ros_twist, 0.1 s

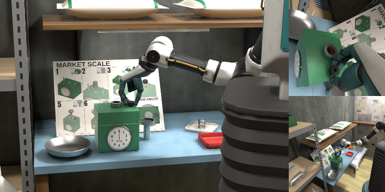R 518 -425 167, -1 -1 -100, 98 -19 -1, 18, tips 14 31 124, 24 65 125, 6 63 124, -10 42 57, -22 41 51. Base. Camera 62 1148 620, 24 -94 -26, -97 -25 1

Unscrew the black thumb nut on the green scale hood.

twist: {linear: {x: 0.004, y: 0.000, z: 0.001}, angular: {x: -0.03, y: -0.01, z: 0.14}}
gripper: {position: 0.004}
thumb: {thumb_x: 0.000, thumb_y: 0.000, thumb_z: 0.000}
index: {index_x: 0.000, index_y: 0.000, index_z: 0.000}
middle: {middle_x: 0.000, middle_y: 0.000, middle_z: 0.000}
ring: {ring_x: 0.000, ring_y: 0.000, ring_z: 0.000}
little: {little_x: 0.000, little_y: 0.000, little_z: 0.000}
cmd_vel: {linear: {x: 0.000, y: 0.000}, angular: {z: 0.00}}
